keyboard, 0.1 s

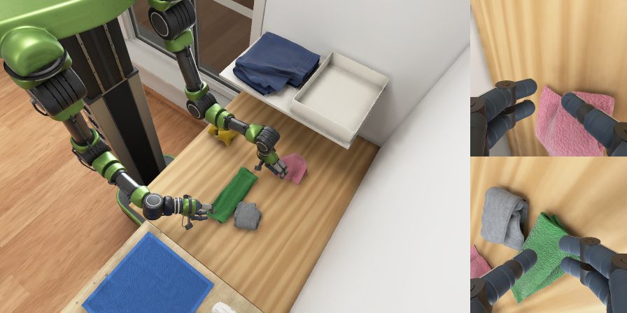R -51 1153 426, 60 79 9, -78 61 -12, 21, tips 0 -20 146, 12 18 146, -12 19 146. L 250 1140 610, 54 79 -31, -55 60 58, 24, tips 0 21 145, 12 -20 146, -12 -20 147. Base. Camera 1241, 4 85 52, 100 -5 0

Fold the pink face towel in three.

R> x1 L> d5 r1 s1 i2 e4
